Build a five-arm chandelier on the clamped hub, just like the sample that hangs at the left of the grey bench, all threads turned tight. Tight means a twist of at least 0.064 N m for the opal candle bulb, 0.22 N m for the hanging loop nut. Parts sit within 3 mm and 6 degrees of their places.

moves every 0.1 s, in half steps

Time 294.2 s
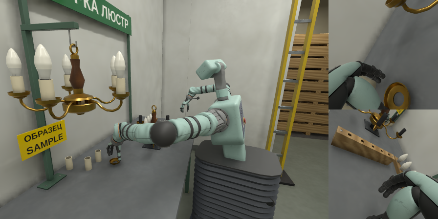C514 R553597619500600500416500446046t513510605i520568605m505568606e634538601 L435618446500600500574500433074t513504604i520417606m506418605e500555376

L502540498e491516509
L504526498500500500500
hold
hold
Lt500497500i500502500m500502500
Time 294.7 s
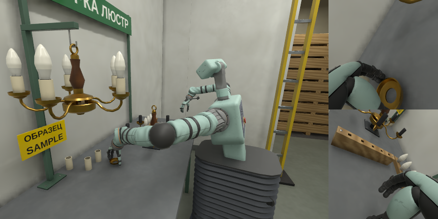C514 R553597619500600500416500446046t513510605i520568605m505568606e634538601 L436623446500600500574500433074t513504604i520417606m506418605e499557377

Lt500491500i500508500m500508500
Lt500488500i500511500m500512500
Lt500489500i500511500m500512500
Lt500497500i501500500m500501500
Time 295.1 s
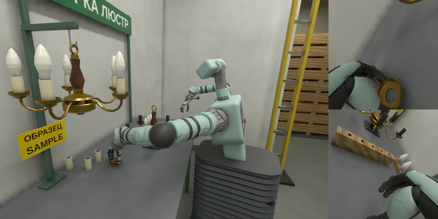C514 R553597619500600500416500446046t513510605i520568605m505568606e634538601 L436623446500600500574500433053t513494605i520428606m506428606e499557377

Lt500493500i500502500m500502499
Lt500489500i500503500m500503499
Li500505500m500505499
Lt501490499i500506500m500506499
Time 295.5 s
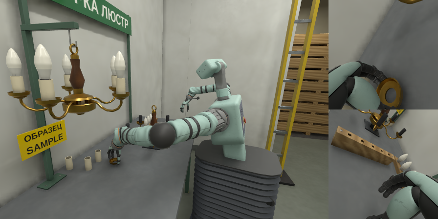C514 R553597619500600500416500446046t513510605i520568605m505568606e634538601 L436623446500600500574500433051t513491605i520427606m506428605e499557377

L500492500t501490499m500507499
L500486500
L502480498
L504474498
